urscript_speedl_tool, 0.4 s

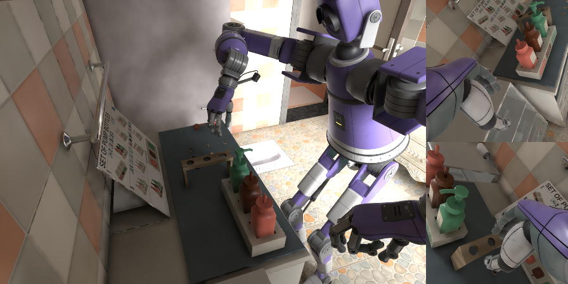R 9 465 743, -1 100 0, -58 -1 -81, 42, tips 15 18 124, 23 75 125, 6 75 125, -10 40 66. L 245 429 264, -1 100 0, 92 1 -40, 50, tips 15 -14 124, 23 -79 125, 6 -80 125, -10 -40 66. Base. Camera 1497, -3 57 82, 100 5 0

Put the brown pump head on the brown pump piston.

speedl(in_tool([-0.222, -0.149, 0.101, 0.01, 0.01, -0.02]), a=5) # right
rq_move(143) # right
set_thumb([0.000, 0.000, 0.000]) # right
set_index([0.000, 0.000, 0.000]) # right
set_middle([0.000, 0.000, 0.000]) # right
set_ring([0.000, 0.000, 0.000]) # right
speedl(in_tool([0.000, 0.000, 0.000, 0.00, 0.00, 0.00]), a=5) # left
rq_move(122) # left
set_thumb([0.000, 0.000, 0.000]) # left
set_index([0.000, 0.000, 0.000]) # left
set_middle([0.000, 0.000, 0.000]) # left
set_ring([0.000, 0.000, 0.000]) # left
set_base([0.000, 0.000, 0.000])
